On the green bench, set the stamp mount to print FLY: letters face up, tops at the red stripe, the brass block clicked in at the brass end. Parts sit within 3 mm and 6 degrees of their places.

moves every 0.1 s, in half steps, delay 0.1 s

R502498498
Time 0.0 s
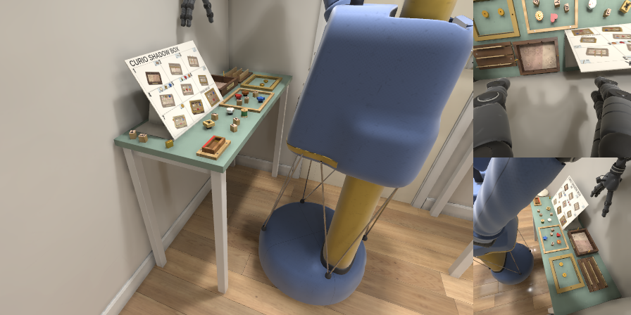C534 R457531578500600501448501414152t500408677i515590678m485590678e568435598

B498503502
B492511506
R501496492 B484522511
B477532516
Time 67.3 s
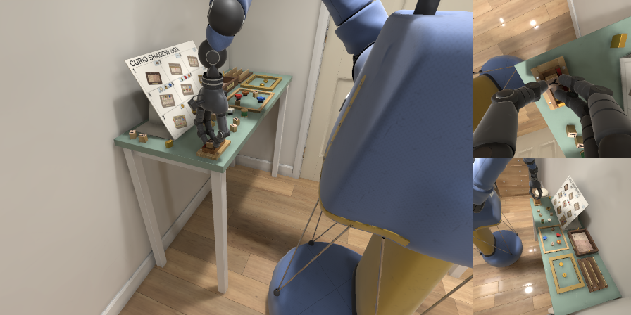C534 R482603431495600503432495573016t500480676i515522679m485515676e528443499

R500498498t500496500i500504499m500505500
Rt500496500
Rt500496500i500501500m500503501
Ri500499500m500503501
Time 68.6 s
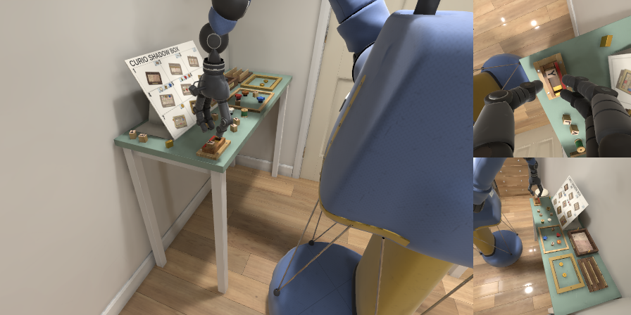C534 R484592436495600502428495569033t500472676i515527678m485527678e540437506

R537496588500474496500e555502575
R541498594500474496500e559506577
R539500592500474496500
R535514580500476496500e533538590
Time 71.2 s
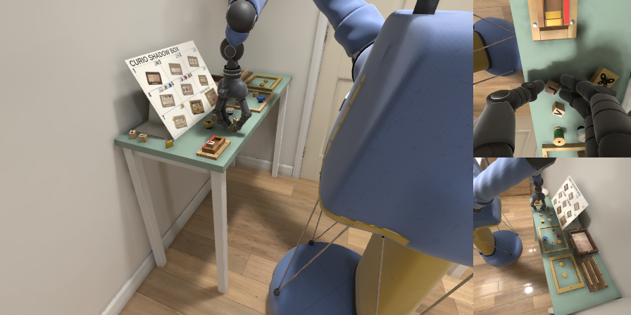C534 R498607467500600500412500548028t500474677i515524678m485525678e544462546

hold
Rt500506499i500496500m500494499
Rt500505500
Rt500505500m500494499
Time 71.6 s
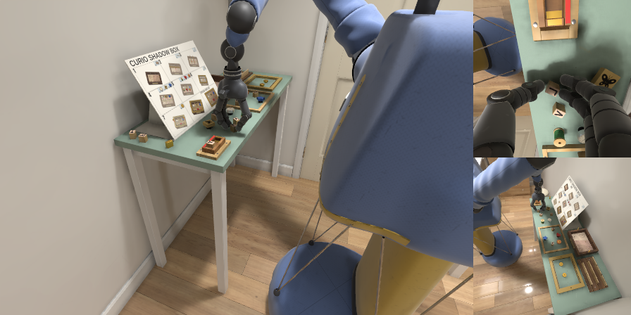C534 R498607467500600500412500548021t500478676i515522678m485521678e544462546

Rt500504500i500496500m500496500
Rt500501500i500501500m500499500
Rt500503499i500499500m500497499
Rt500506498i500498499m500495498
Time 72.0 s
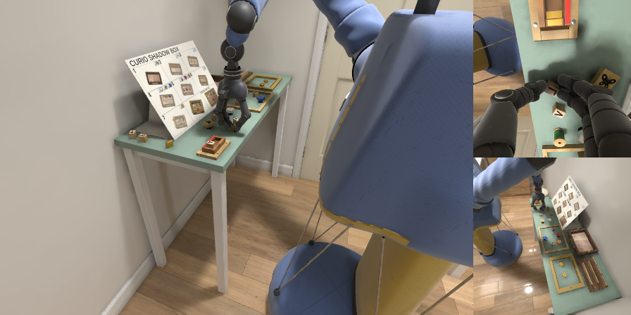C534 R498607467500600500412500548019t500479677i515520678m485520678e544462546

Rt500508497i500495499m500494498
hold
Ri500496499m500492498
Rm500491497
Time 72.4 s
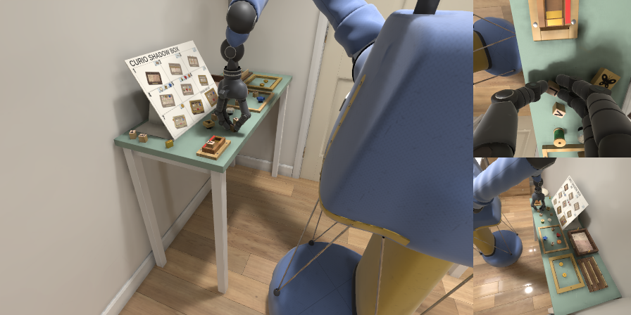C534 R498607467500600500412500548014t500481676i515516677m485521678e544462546

hold
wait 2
R500482498
R500462498
R502444496
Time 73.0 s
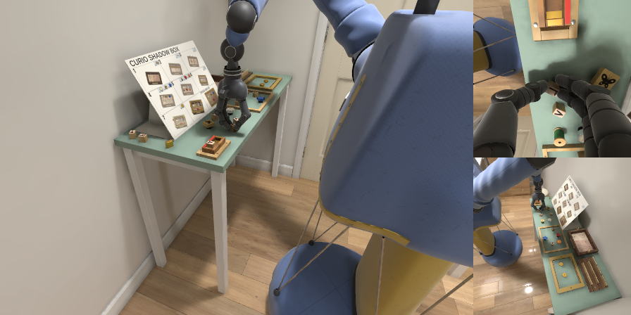C534 R498605467500600500412500548014t500481676i515515676m485521678e547460546

R502434496500504500500
R498444492500516500500e530474494
R492462484500530500500e512480488
R486480476502552498500e488494484
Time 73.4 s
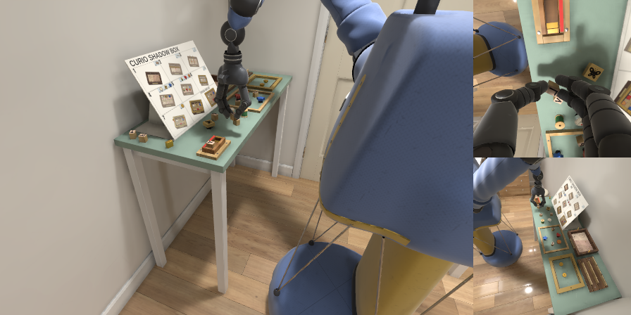C534 R498593466500600500417500555014t500481676i515515676m485521678e553454544

R484494470500570498500e474504484
R484500464500580498500e468506484
R482498462500586498500e466508484
R482498462500588500500e466510482
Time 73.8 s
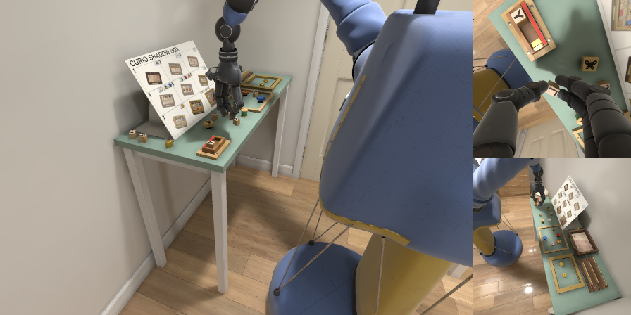C534 R494592461501600500449501586014t500481676i515515676m485521678e548454541

R482498464502588500500e466512484
R482498462502590498500e466512484
R480498462500590498500e468512482
R482498462500588498500e468514484
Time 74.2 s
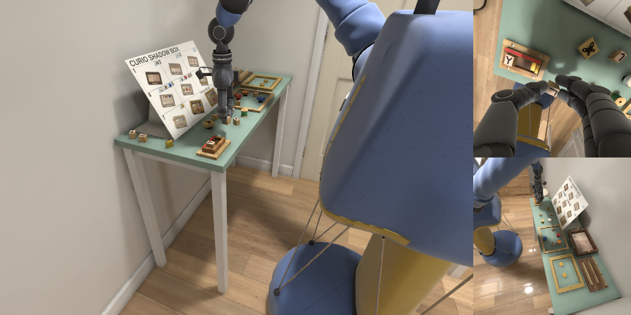C534 R490592453502600500514500599014t500481676i515515676m485521678e541456536

R482498462502588498500e466516484
R482498464502588498500e466516484
R482498462502588498500e466516484
R482498464502586500500e468516484
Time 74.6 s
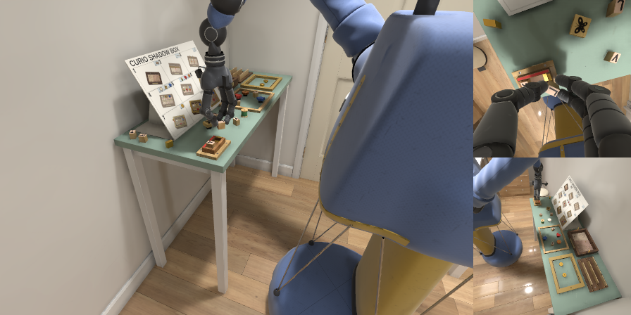C534 R485592444503600499578498562014t500481676i515515676m485521678e531459530

R484498466502580500500e472516486
R488500474502562498500e476516490
R490504482500544498500e480516494
R496512488500524500500e484516498
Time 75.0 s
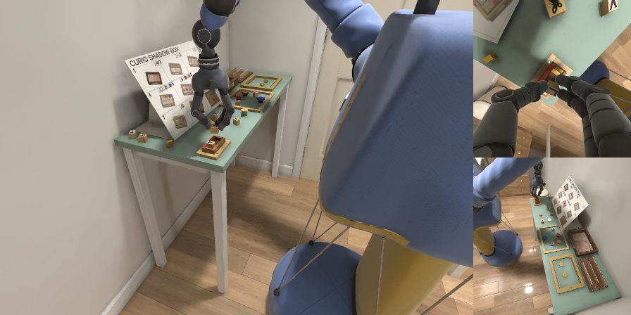C534 R482592438503600499599497514014t500481676i515515676m485521678e526461527

R500518492500510500500
R502514496
hold
hold
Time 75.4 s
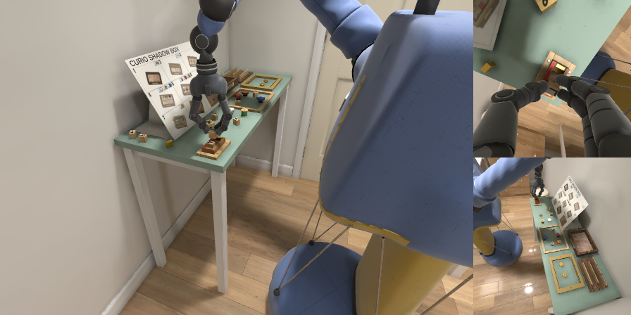C534 R481596437504600499600496506014t500481676i515515676m485521678e524463527

hold
hold
R500504496t500505499m500490497
R500510496
R500514496
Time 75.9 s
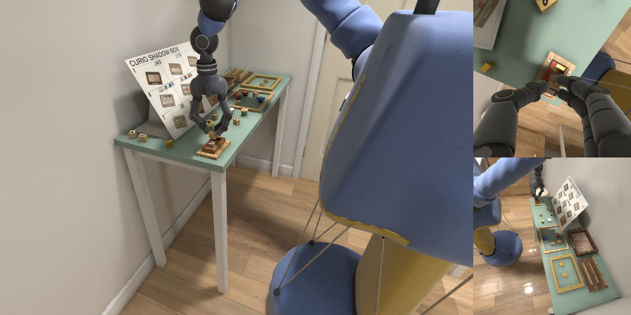C534 R481596437504600499600497506014t500481676i515515676m485520678e523464527

R500516496500498500500
R502516496
R502516496
R500514496
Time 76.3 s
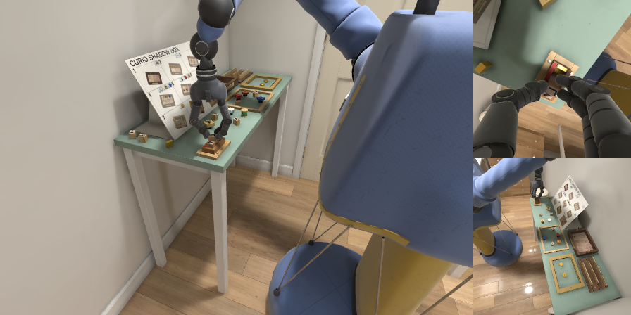C534 R481600436504600498600496507014t500481677i515515676m485520678e521466526

R500510496
R500506494
R500502494
hold
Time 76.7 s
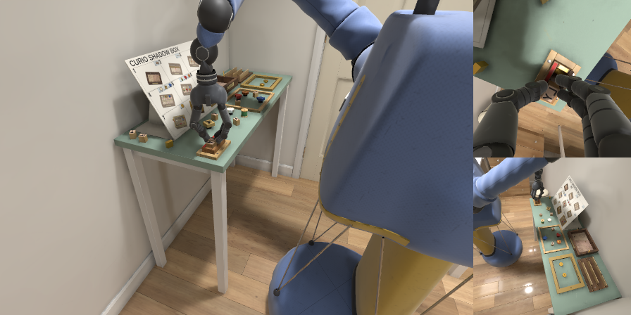C534 R481603436504600498600497507014t500481677i515515676m485520678e519468526

hold
hold
Rt500503499m500495498
Rt500501500m500499500
Rt500498500i500502500m500502500
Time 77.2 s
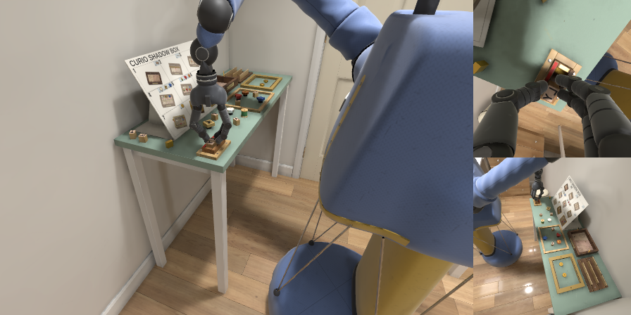C534 R481603436504600498600497507014t500481677i515515676m485521678e519468526

Rt500497500i500503500m500503500
Rt500495500i500505500m500503499
Rm500503500
Rt500496500i500504501m500501500
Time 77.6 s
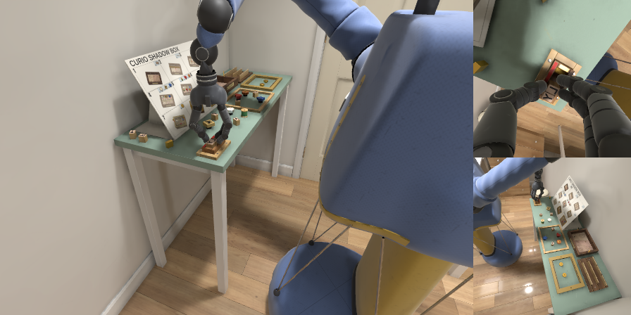C534 R481603436504600498600497507021t500477677i515518676m485524678e519468526

Ri500504501
R502488498i500504501
R502474496i500503501
R500460496t500496500i500505501m500503500e518476496
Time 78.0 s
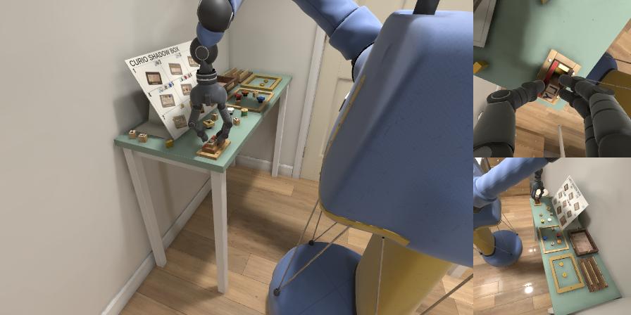C534 R481600436504600498600496507026t500475677i515523677m485524678e521467526

R496450498502504500500i500505501
R490454498502516500500t500497500
R476474496504532500500
R460492496506552498500
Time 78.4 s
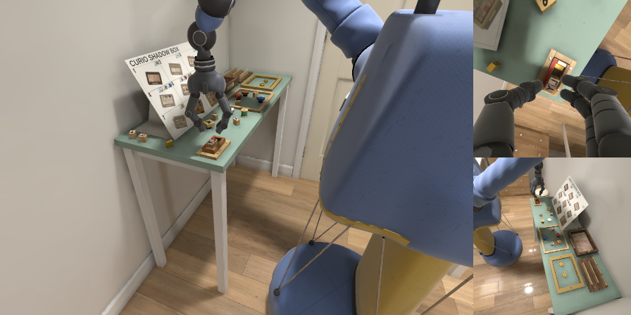C534 R479592435503600499600497499033t500471677i515527678m485527678e524462525

R446498495508570500500e472514476
R436498495508582502500e468514470
R434498495510588502500e464518470
R434500493510588504500e462522470
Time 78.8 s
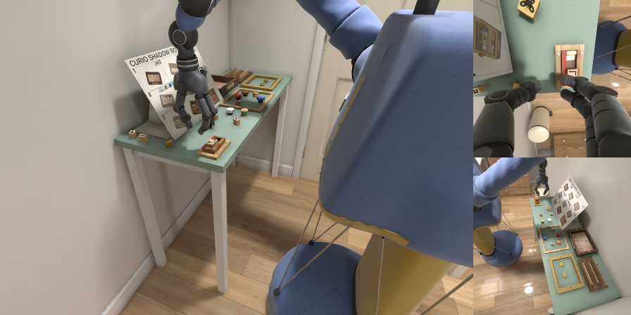C534 R467592435504600502584498446034t500471677i515527678m485527678e519464520

R434500495510588506500e462524470
R434498495510590506500e462524468
R434498495510590508500e464520464
R434498493510588508500e475498446
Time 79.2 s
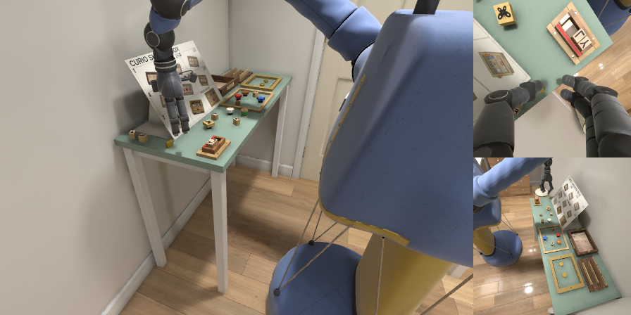C534 R450592435504600507524506403034t500471677i515527678m485527678e509469511

R434498495510588510500e477496444
R434496493510588512500e472506450
R434498495510590512500e475502444
R432498495510590512500e473510446
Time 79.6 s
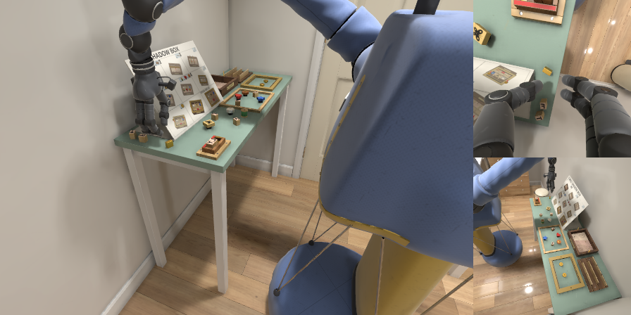C534 R437592434503599512465512407034t500471677i515527678m485527678e505469502

R434498495510588514500e477506440
R438502497508582514500e479508446
R444504501508576514500e474520460
R456514516506562512500e482514472
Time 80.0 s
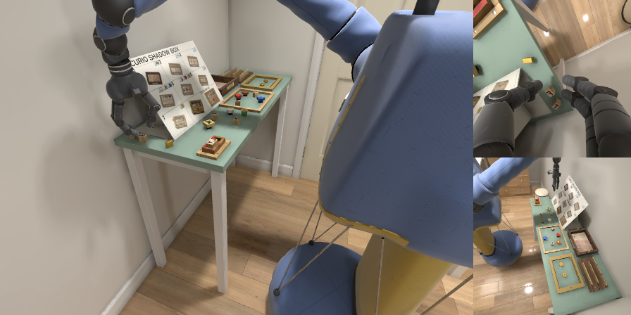C534 R421593434503599516412510454034t500471677i515527678m485527678e499471487

R474528534504542508500e490512492
R490530540502522506500
R500526536
R504518524
